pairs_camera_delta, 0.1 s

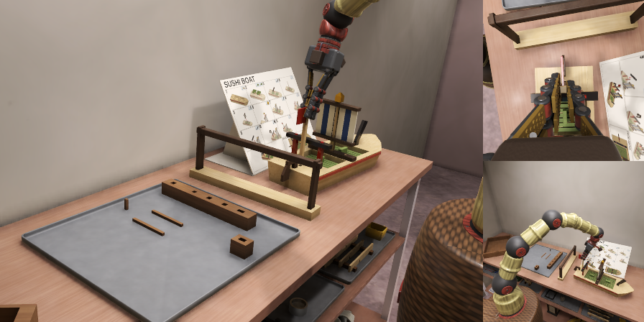R 185 -139 1375, -29 95 10, -74 -29 61, 8. Camera 562, 8 -93 -35

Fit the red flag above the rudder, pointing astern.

position x=-1 y=+4 z=+2 rotation rx=+0.0 ry=+0.1 rz=+0.0 grip=-8
